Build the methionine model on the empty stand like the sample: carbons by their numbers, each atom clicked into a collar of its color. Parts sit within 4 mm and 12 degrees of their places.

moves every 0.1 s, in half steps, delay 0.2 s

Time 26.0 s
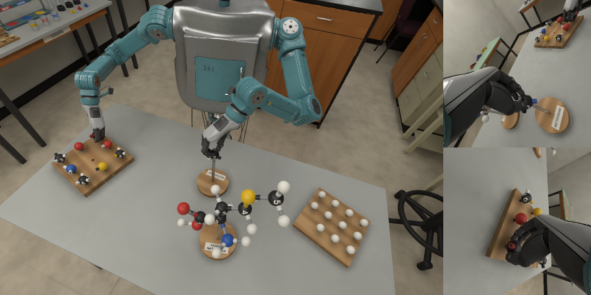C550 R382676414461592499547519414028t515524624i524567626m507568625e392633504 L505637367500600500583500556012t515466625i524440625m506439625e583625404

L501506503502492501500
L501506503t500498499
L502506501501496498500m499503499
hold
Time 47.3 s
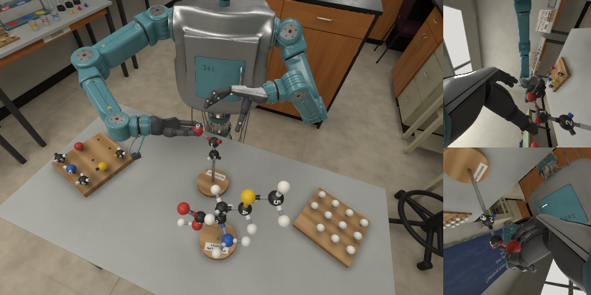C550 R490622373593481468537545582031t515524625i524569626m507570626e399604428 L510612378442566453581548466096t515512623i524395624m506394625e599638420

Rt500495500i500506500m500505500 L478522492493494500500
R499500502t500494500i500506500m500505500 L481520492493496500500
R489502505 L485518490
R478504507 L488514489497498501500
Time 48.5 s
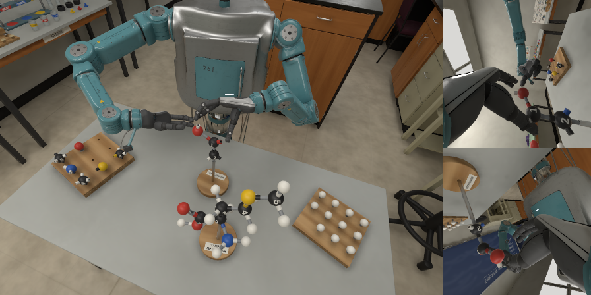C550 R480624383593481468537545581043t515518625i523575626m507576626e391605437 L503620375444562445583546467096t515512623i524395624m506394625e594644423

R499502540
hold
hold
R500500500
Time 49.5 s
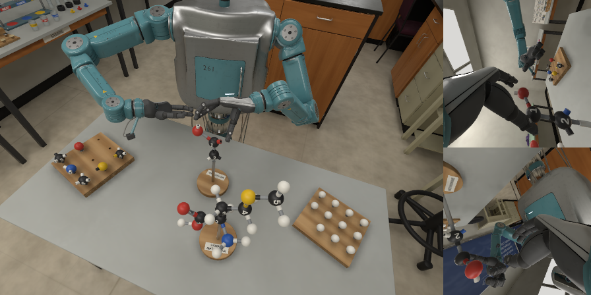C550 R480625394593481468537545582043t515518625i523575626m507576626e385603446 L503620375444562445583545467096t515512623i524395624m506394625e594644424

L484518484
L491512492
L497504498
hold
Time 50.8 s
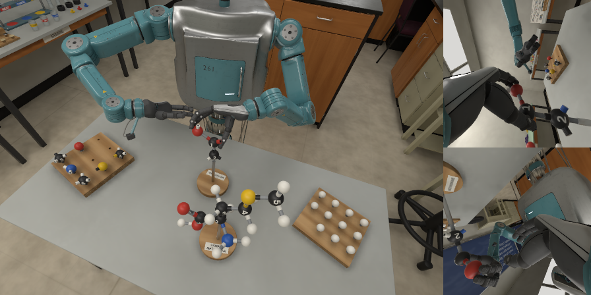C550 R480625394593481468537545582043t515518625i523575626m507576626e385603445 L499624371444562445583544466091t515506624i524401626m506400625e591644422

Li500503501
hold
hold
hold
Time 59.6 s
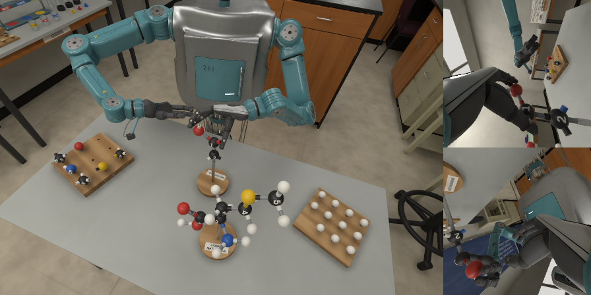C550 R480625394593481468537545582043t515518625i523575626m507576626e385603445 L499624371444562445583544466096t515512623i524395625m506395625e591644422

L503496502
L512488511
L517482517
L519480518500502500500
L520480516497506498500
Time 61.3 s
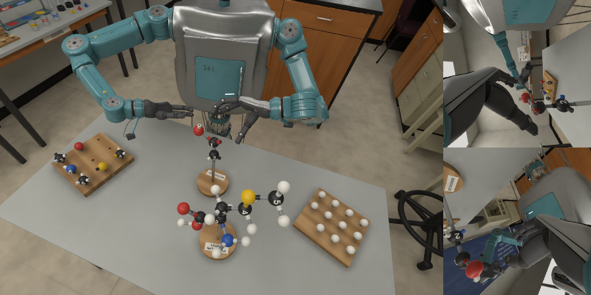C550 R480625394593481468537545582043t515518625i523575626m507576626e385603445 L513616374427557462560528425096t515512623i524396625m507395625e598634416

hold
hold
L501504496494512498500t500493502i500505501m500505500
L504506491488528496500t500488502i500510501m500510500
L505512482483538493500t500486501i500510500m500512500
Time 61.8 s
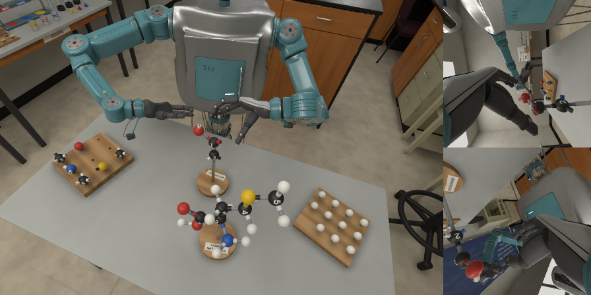C550 R480625394593481468537545582043t515518625i523575626m507576626e385603445 L513617374427557463560528425096t515512623i524396625m507395625e598634416

L504516476481542492500m500512500
L500518478483540493500i500506499m500512500
L495518482485536494500i500510500m500512500
L485520487489526495500t500497499i500511500m500512500
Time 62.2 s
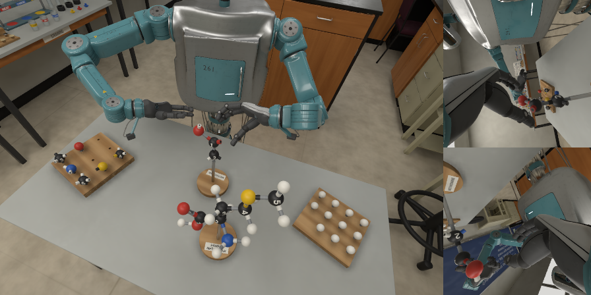C550 R480625394593481468537545582043t515518625i523575626m507576626e385603445 L514619371421556475541517410076t515498626i524408626m507407625e592629410

L478520490492516497500t500492500i500511500m500505500
L485514494497508498500t500490500i500504500m500505500
L494504498498502499500t500491500i500504500
L500500500t500503500m500501500
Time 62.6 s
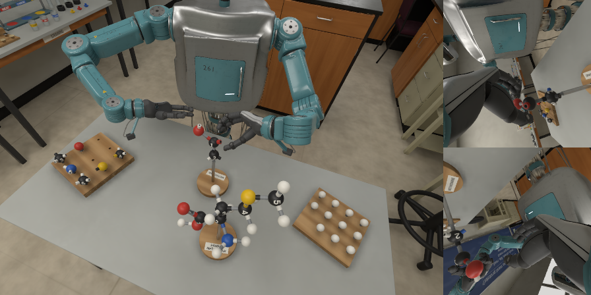C550 R480625394593481468537545582043t515518625i523575626m507576626e385603445 L511623369419557487522508403058t515493625i524420626m506421626e585624404

Lt500493499i500508499m500506499
Lt500499500i500501500m500501500
Lt500496500
Lt500498500
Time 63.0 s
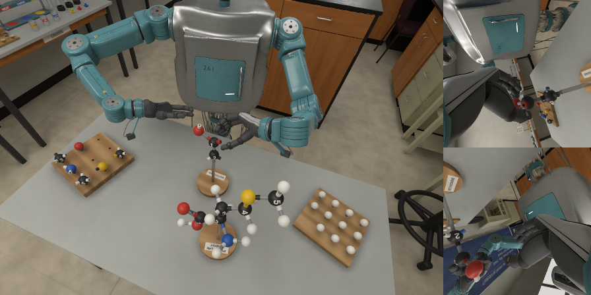C550 R480625394593481468537545582043t515518625i523575626m507576626e385603445 L511624368419557487521507402048t515488625i524425626m506424625e584624404

hold
hold
L497502501
L496504499
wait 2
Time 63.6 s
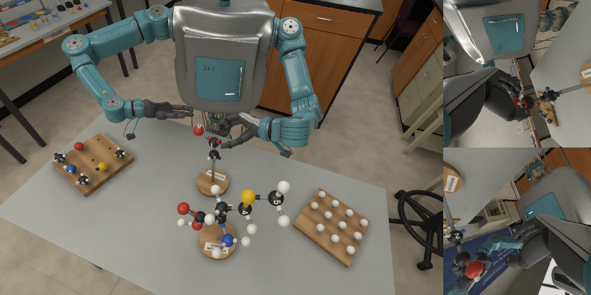C550 R480625394593481468537545582043t515518625i523575626m507576626e385603445 L511624368419557487521507402043t515482625i524424626m506424625e584624404

hold
L493506500
L485512497500502500500
L479516495
L479514495
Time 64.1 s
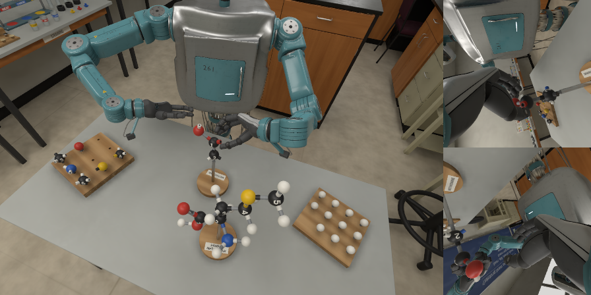C550 R480625394593481468537545582043t515518625i523575626m507576626e385603445 L510624368419557487521507402043t515482625i524424626m506424625e583624404

L487510498
hold
hold
hold
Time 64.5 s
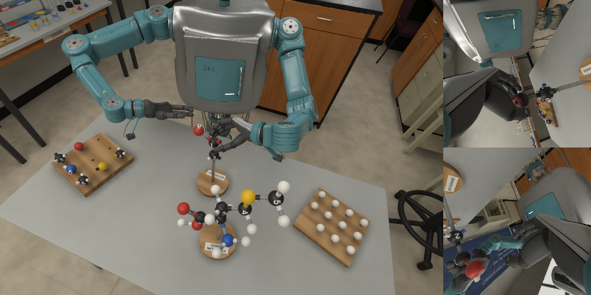C550 R480625394593481468537545582043t515518625i523575626m507576626e385603445 L506627368419557488520507402043t515482625i524424626m506424625e580625404

L497502501t500494500i500506500m500505500
L496502499
L496502499i500506500m500505500
Lt500495500i500506500m500505500
Lt500495500m500505500
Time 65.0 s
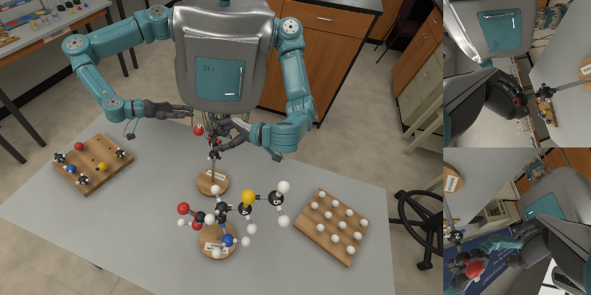C550 R480625394593481468537545582043t515518625i523575626m507576626e385603445 L505628368419557488520507402034t515478625i524429626m506429625e580625404

Lt500498499i500502499m500501499
Lt500494499i500503499m500501499
Lt500492498i499504499m500502499
hold
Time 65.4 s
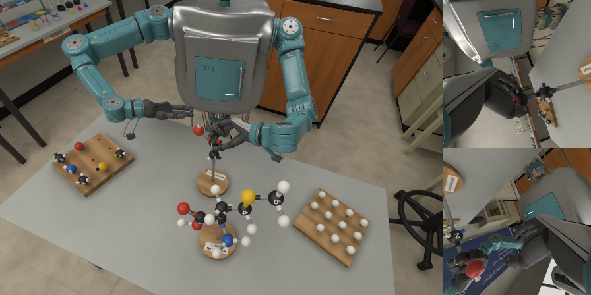C550 R480625394593481468537545582043t515518625i523575626m507576626e385603445 L505628368419557488520507402030t515477625i524432626m506432625e580625404

Lt501492498i499506499m500504499
hold
hold
L499476502
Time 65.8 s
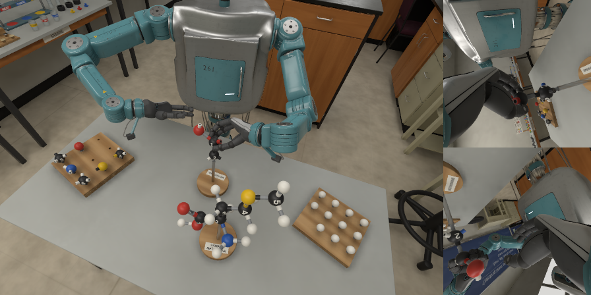C550 R480625394593481468537545582043t515518625i523575626m507576626e385603445 L505628368419557488520507402028t515475624i524432626m507432625e580625404

L497456501504498498500
L498450499511492491500
L501458498519486484500
L507466497528480478500
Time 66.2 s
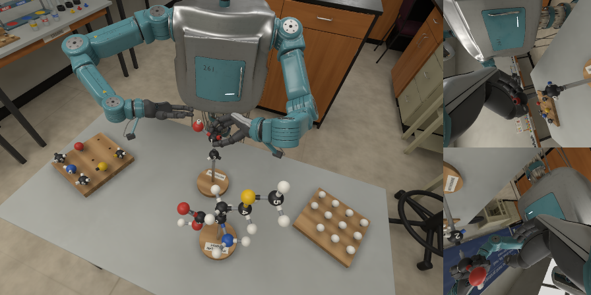C550 R480625394593481468537545582043t515518625i523575626m507576626e385603445 L505622368420558488521509403028t515475624i524432626m507432625e580623403

L513472495533474474500
L519478494537470472500
L522484493539470471500
L523492494539470471500
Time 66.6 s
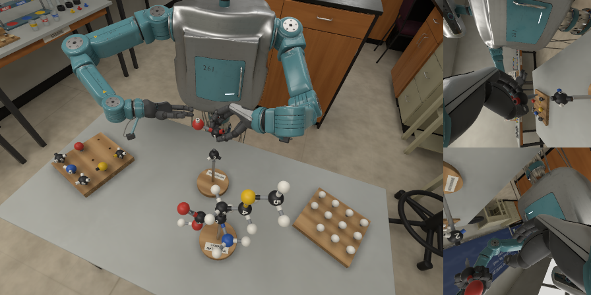C550 R480625394593481468537545582043t515518625i523575626m507576626e385603445 L507616367433573489539523411028t515475624i524432626m507432625e580617400

L525498495539468471500
L526504494539466471500
L526506494539466471500
L526510494538466473500
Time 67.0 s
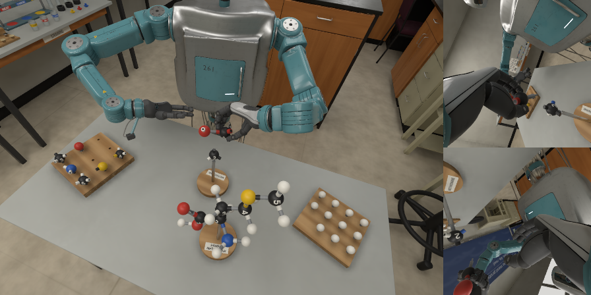C550 R480625394593481468537545582043t515518625i523575626m507576626e385603445 L513615366452587500563535431028t515475624i524432626m507432625e582613399

L525516495538466473500
L523518494538466473500e520492502
L523518494537464475500
L522520493537464475500
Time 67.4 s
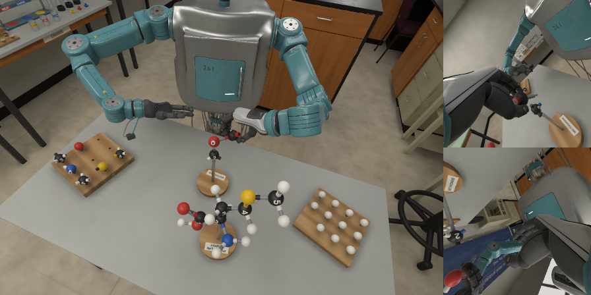C550 R480625394593481468537545582043t515518625i523575626m507576626e385603445 L519618366468594515584535459028t515475624i524432626m507432625e585612399

L522524493537464475500
L520526492538462477500
L518530491538462477500
L517532490538462477500
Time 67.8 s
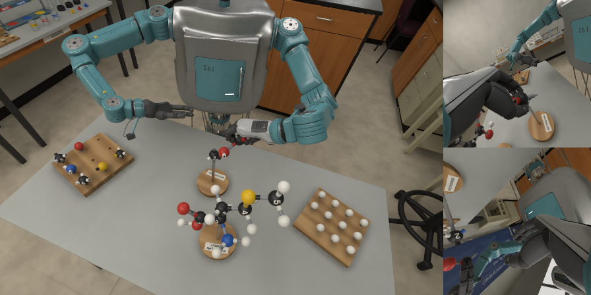C550 R480625394593481468537545582043t515518625i523575626m507576626e385603445 L524622365480592534597525492028t515475624i524432626m507432625e589611400

L514534490535462478500
L512536489535460478500
L514538487535458478500
L510540485535458481500
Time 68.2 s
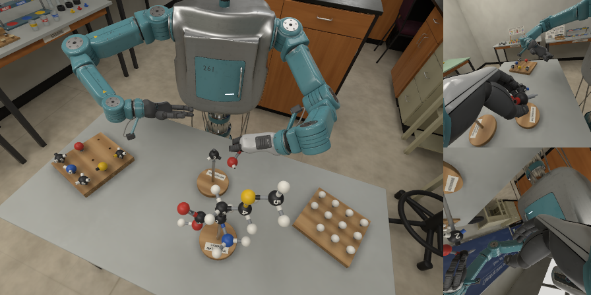C550 R480625394593481468537545582043t515518625i523575626m507576626e385603445 L527629364482583552597507523028t515475624i524432626m507432625e591612401

L507542486535458481500
L505544486535458481500
L503544485533458481500
L500546486533458481500
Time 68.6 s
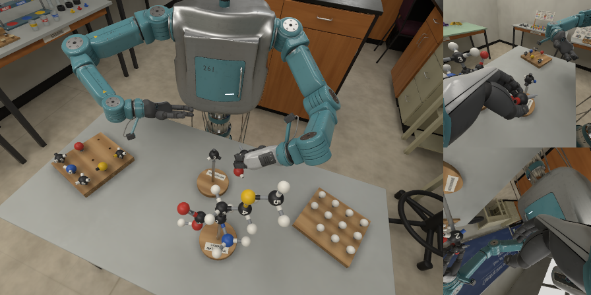C550 R480625394593481468537545582043t515518625i523575626m507576626e385603445 L529637361475571566585483550028t515475624i524432626m507432625e593614402

L499544487533456484500
L492542490531458483500e505508506
L488536492527460485500e507506505
L484524499524466487500
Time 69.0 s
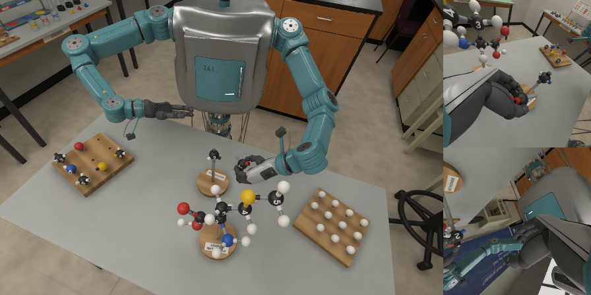C550 R480625394593481468537545582043t515518625i523575626m507576626e385603445 L528646359462558572563459566028t515475624i524432626m507432625e593617403

L481514504520472492500
L474504509513480495500
L470496511508488496500
L480494508
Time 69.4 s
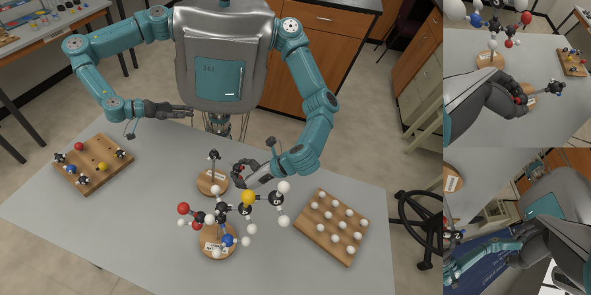C550 R480625394593481468537545582043t515518625i523575626m507576626e385603445 L524650358450550571543443570028t515475624i524432626m507432625e594619404

hold
L500498500500500500500
hold
hold
L500500500
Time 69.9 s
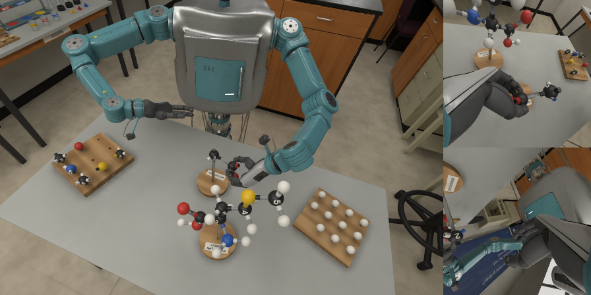C550 R480625394593481468537545582043t515518625i523575626m507576626e385603445 L521649360448549570539441570028t515475624i524432626m507432625e594619405

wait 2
L497500501
L495498504
L495498504
L496498502
L494498501
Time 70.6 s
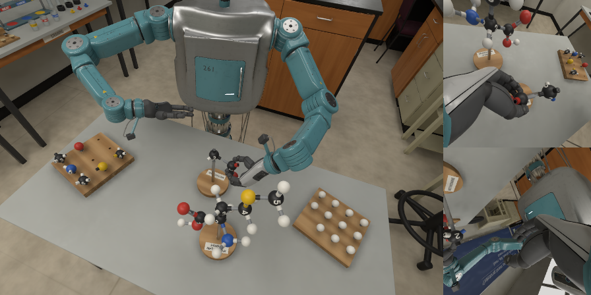C550 R480625394593481468537545582043t515518625i523575626m507576626e385603445 L520649360448549570539441570028t515475624i524432626m507432625e594619404

L494498501
L493498503
L492498504502500501500
L493500503503500507500
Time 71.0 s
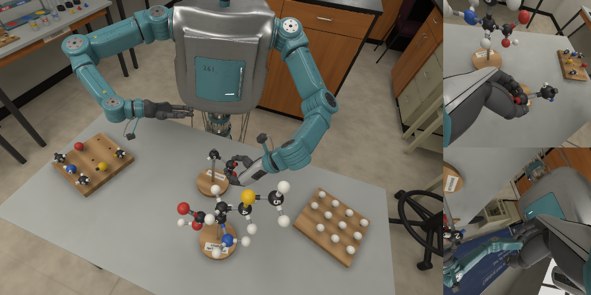C550 R480625394593481468537545582043t515518625i523575626m507576626e385603445 L519649360448549570539441570028t515475624i524432626m507432625e594619404

L497504501505498511500
L500504500503498509500
hold
hold
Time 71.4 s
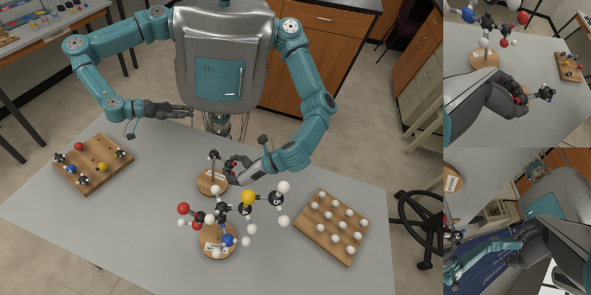C550 R480625394593481468537545582043t515518625i523575626m507576626e385603445 L518649361445545571542441569028t515476624i524433626m507432625e593621405

hold
hold
R514492490503510499500 Lt501496499i500503499m500501499
R530482482507522497500 Lt499500500i500501500m500501500
R546470469511532495500 Lt500501500i500499500m500499500
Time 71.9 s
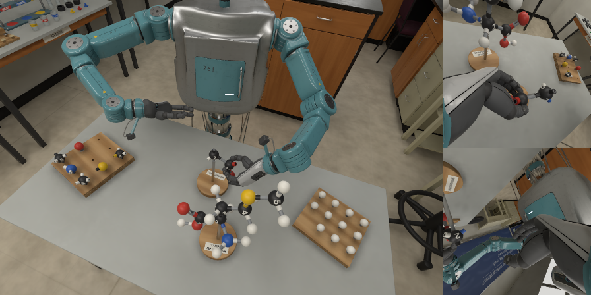C550 R480625394593481467538544581043t515518625i523575626m507576626e385603445 L518649361445544571542441569028t515476624i524433626m507432625e594621405

R555462455515538493500 Lt500501500i500498500m500498500
R557456442517540490500 Lt500502500i500497500m500497500
R554454436517544485500 Lt500503500i500497500m500497500
R544456433518546481500 Lt500508500i500491500m500492500
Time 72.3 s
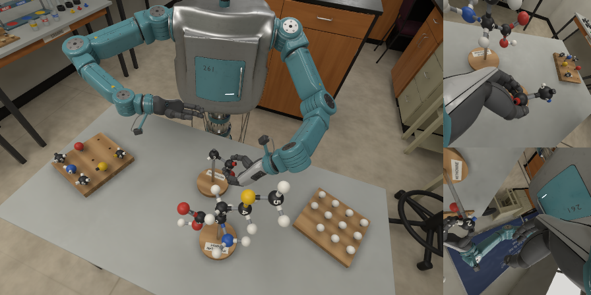C550 R490618386582482445557536574043t515518625i523575626m507576626e385603444 L518649361445544571542441569032t515478624i524431626m507431625e594621405

R532460432519544479500 L501500498t501513500i500486500m500487500
R517464434519542479500 L507494490t501516500i500483499m500483500
R504468437519544479500 L515488481t500518500i500483499m500482500
R491476443520544478500 L519484476t500518500i500483500m500482500
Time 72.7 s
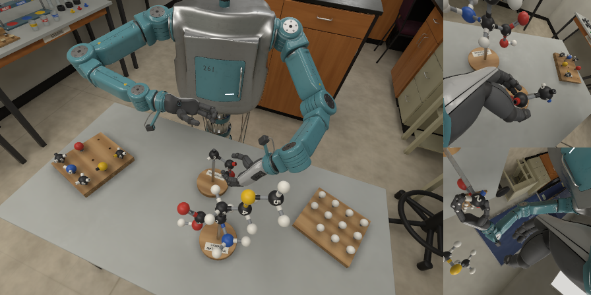C550 R497609371558481421581518556043t515518625i523575626m507576626e390607438 L518649361445544571542441569053t515487624i524419626m507420625e593621405

R478482448519542476500 L519484476496502502500t500517498i500486500m500483500
R464490453517542475500 L516480480488506504500t500510498
R454496458517542475500 L516478484482510505500i500495499
R446504465518540474500 L517476490474514506500
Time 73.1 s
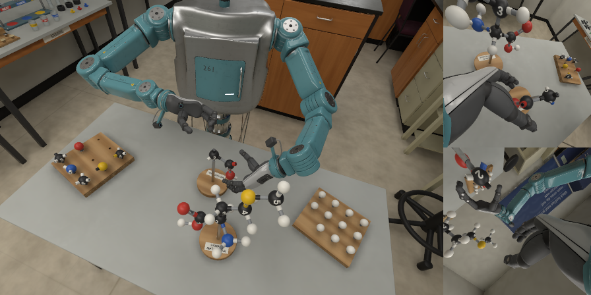C550 R493604358529487405596498529043t515518625i523575626m507576626e396616436 L522646356445545571544443570096t515509624i524398625m507398625e592618403

R437510471518540474500 L516472494468518507500
R428518482518542474500 L516470501460522509500
R420524489515542474500 L514468507454526510500
R415532497515542474500 L513474514452528510500
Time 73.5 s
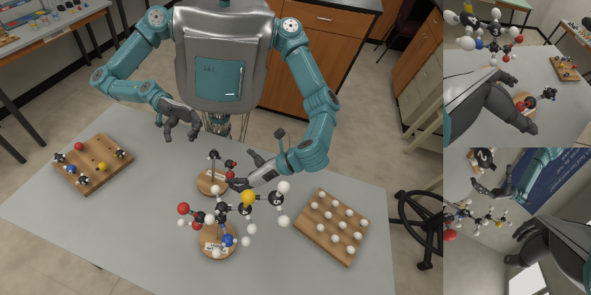C550 R480606351498498400597478499043t515518625i523575626m507576626e400629440 L526641354451556566554460574096t515512623i524395624m507395625e594617403

R410538503515542474500e524560553 L509478518450528509500
R404544512514542476500 L507482522448526508500
R403550520513542477500 L505484525448526508500e539508525
R403554528512542476500 L501486527449526506500
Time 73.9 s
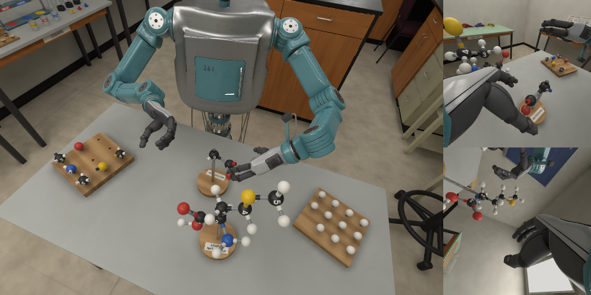C550 R460614351470512405587462467043t515518625i523575626m507576626e404641449 L528636356458575551570491571096t515512623i524395624m507395625e601618407

R404556533512540476500 L499490529449526506500
R405556539509540480500 L498492528448524505500
R408556546510538482500 L497494529449524504500
R410558549510538482500 L494496530447524502500
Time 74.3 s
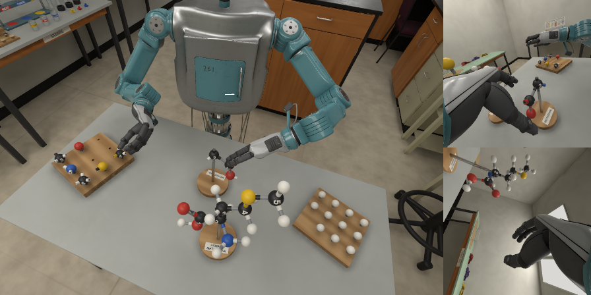C550 R439626358448527419566453441043t515518625i523575626m507576626e408650463 L529634361461588527582519554096t515512623i524395624m507395625e608620412

R411560551508538481500 L491498530447522502500
R415560553507538483500e522514564 L489502529447522502500
R417560557507538486500 L488502528447522502500
R419560561507538486500 L486504527446520501500
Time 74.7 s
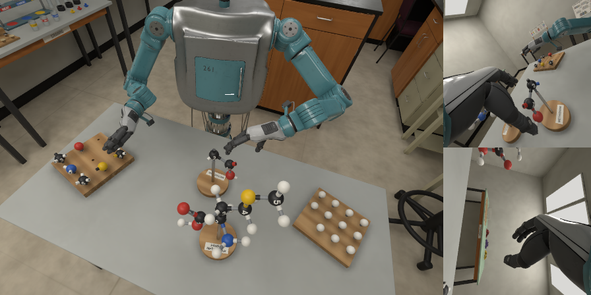C550 R419639369433540438541450423043t515518625i523575626m507576626e412655477 L527633366462592498588537529096t515512623i524395624m507395625e613623418

R421562562507538486500 L485506529446520501500
R421562562506538487500 L483508527446520501500
R421562562505538489500 L481512524446518501500
R423562559505538489500 L477516518447516500500
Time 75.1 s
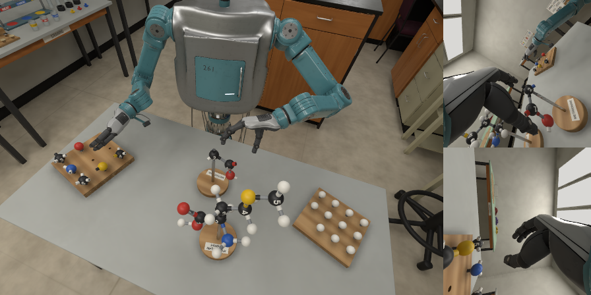C550 R401652383423550460513451414043t515518625i523575626m507576626e416657490 L524634371458585468590544499096t515512623i524395624m507395625e617627425

R428558552504536491500e524506519 L476520513450514499500
R437552539505532493500e518506505 L478522504457512499500
R446546528503528495500e515508496 L480524498466510500500
R454536517502522497500 L481526489476506500500
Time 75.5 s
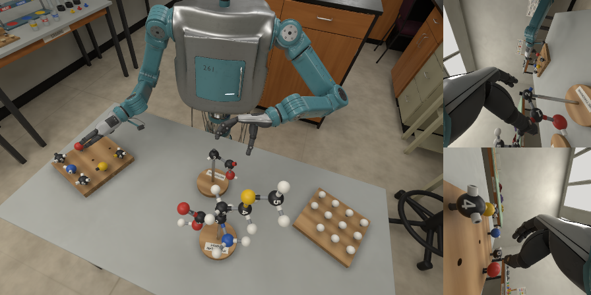C550 R385665396420557482487454412043t515518625i523575626m507576626e423658497 L520637373453568444588539473096t515512623i524395624m507395625e618632431

R463530508502514497500 L483524483483504500500
R476518503 L489516488
L495506497
R500500500500502500500
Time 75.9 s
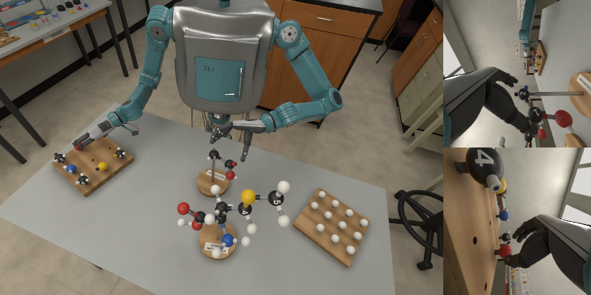C550 R376672399420560495473456414043t515518625i523575626m507576626e425659496 L516641371450558436587534463096t515512623i524395624m507395625e616636432

hold
R500500500500500500500
R500500500
hold
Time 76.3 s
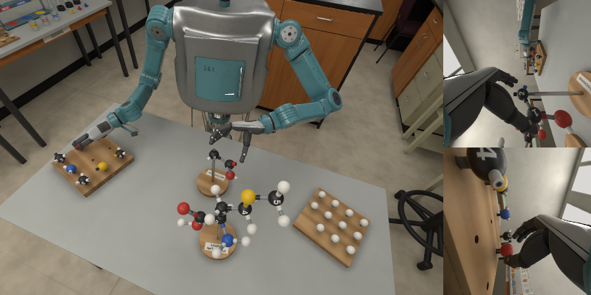C550 R376672399420560495472456414043t515518625i523575626m507576626e425660495 L515642370450558436587534463096t515512623i524395624m507395625e615637432

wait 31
L499502497
L498504496
L497502498
hold
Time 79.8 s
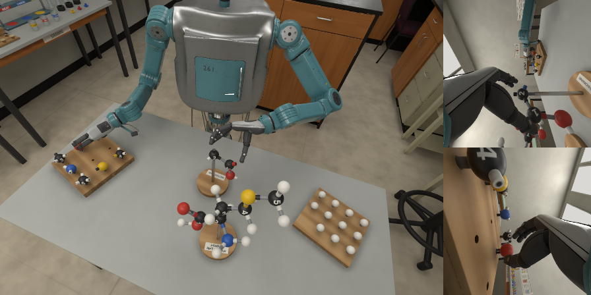C550 R376672399420560495473456414043t515518625i523575626m507576626e425659496 L515642370450558436587534464096t515512623i524395624m507395625e615637432

hold
hold
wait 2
R491508499 L496508492501500503500
R481514496 L491516484501500506500
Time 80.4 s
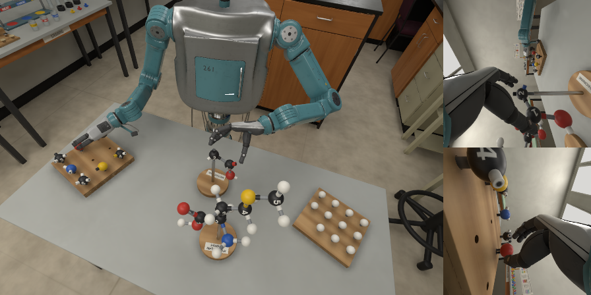C550 R376672399420560495473456414043t515518625i523575626m507576626e425659496 L515642370450558436587534464096t515512623i524395624m507395625e615637432

R475518497 L488520479
R477516498 L486516481
R486510500 L491508489499500502500
hold
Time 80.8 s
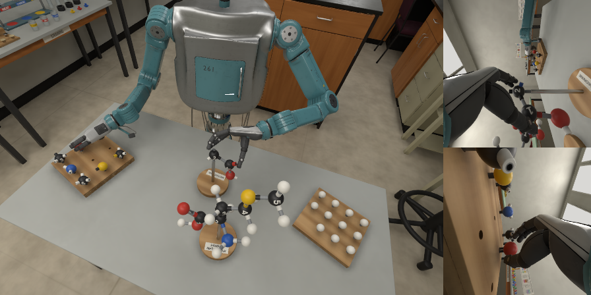C550 R372675399420560495473456414043t515518625i523575626m507576626e424659495 L513645367449557436586536464096t515512623i524395624m507395625e612639431

hold
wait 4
R498502499t500504500i500496500m500496500 L498502499t500492502i500503501m500503500
R496504499t500506500i500494500m500494500 L498504496t500490502i500508501m500509500
Rt500506500i500494500 Lt500491501i500512501m500512500
